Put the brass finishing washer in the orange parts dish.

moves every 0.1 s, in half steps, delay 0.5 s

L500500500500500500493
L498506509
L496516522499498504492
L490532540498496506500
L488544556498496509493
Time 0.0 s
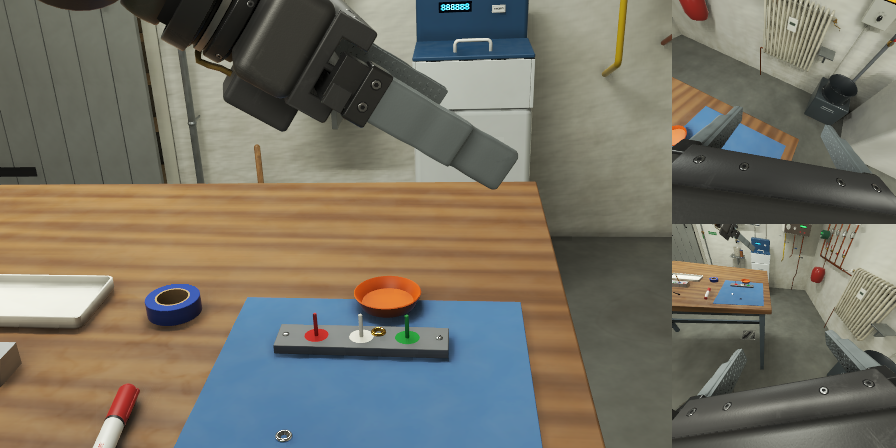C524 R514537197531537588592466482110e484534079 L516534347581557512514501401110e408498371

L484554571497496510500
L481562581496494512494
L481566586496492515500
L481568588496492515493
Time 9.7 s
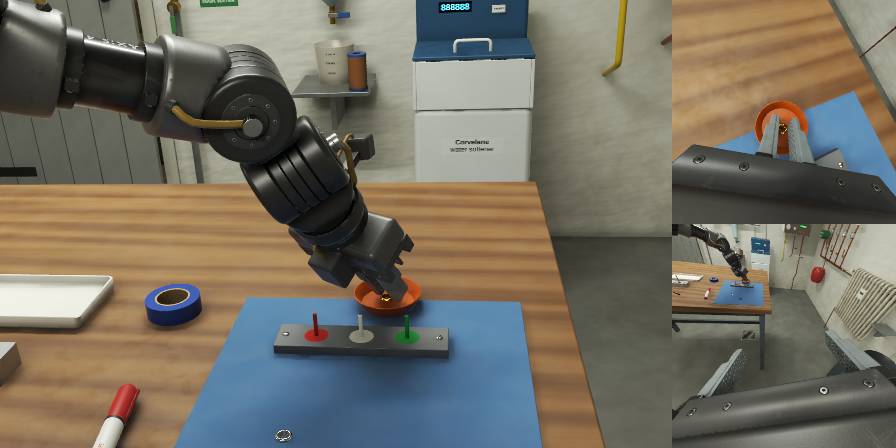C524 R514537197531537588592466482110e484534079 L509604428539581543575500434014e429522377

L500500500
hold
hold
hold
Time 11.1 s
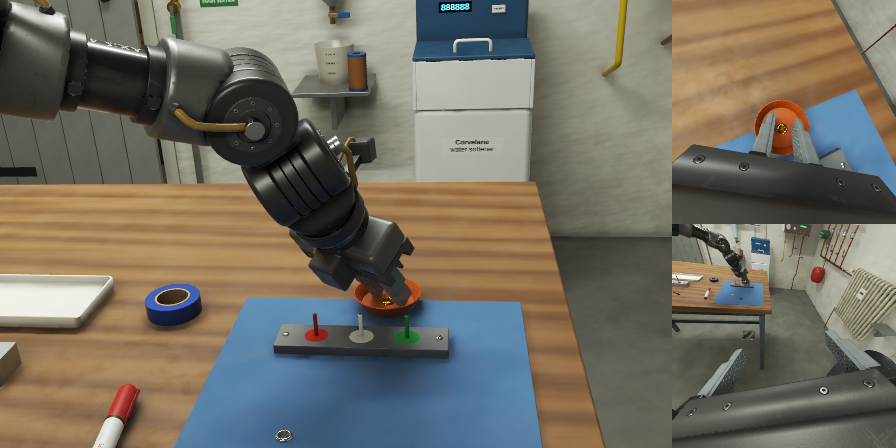C524 R514537197531537588592466482110e484534079 L509605428539582543574500433023e429522377

L478432476
L478444473
L481462478
L488476486
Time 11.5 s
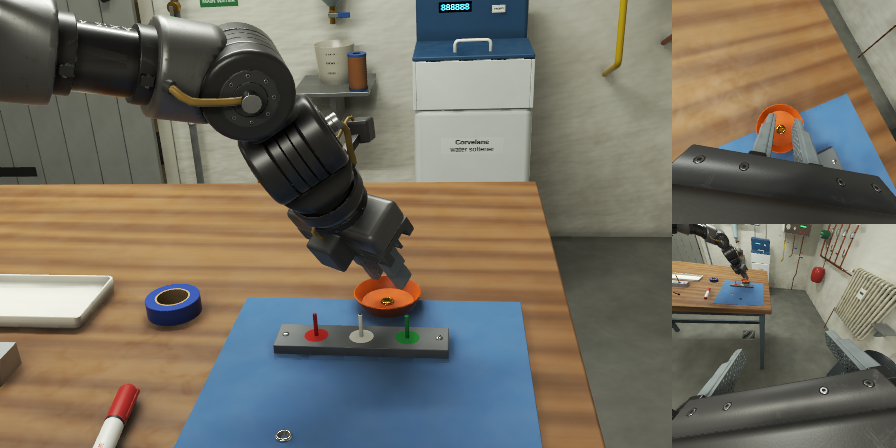C524 R514537197531537588592466482110e484534079 L509598428539582543574500433023e427520377

L493488492
hold
hold
hold
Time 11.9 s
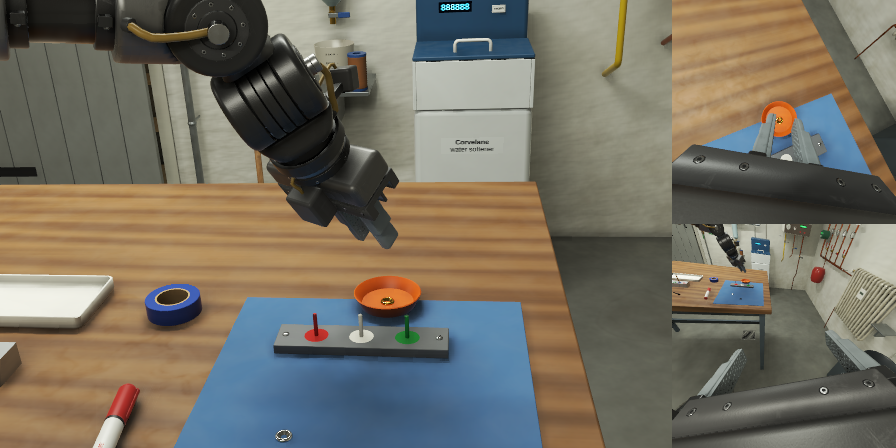C524 R514537197531537588592466482110e484534079 L505584423539582543574500433023e420514376

hold
hold
hold
hold
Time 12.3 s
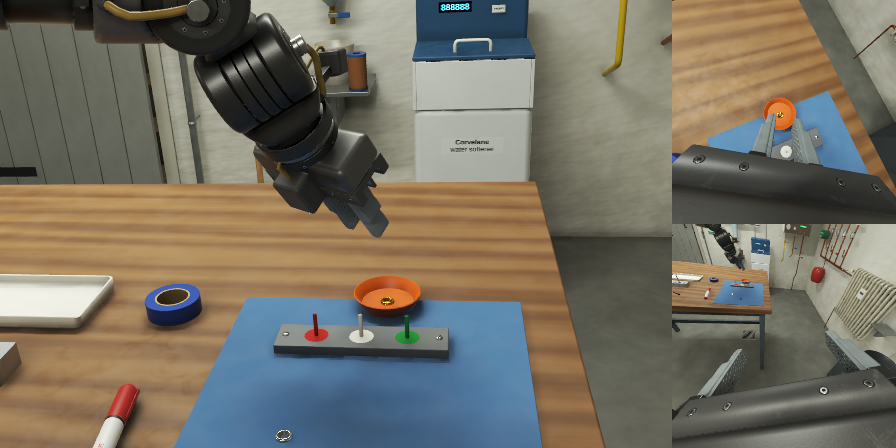C524 R514537197531537588592466482110e484534079 L503581421539582543574500433023e418512376

hold
hold
hold
hold
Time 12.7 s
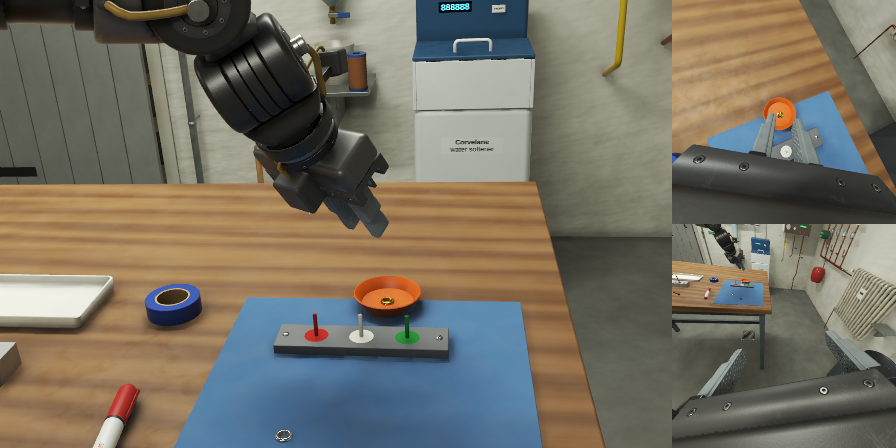C524 R514537197531537588592466482110e484534079 L503581421539582543574500433023e418512376

hold
hold
hold
hold
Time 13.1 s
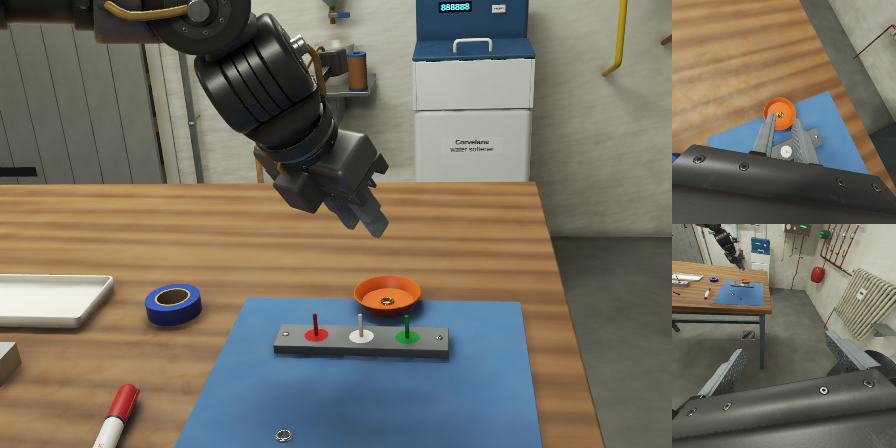C524 R514537197531537588592466482110e484534079 L503581421539582543574500433023e418512376

done
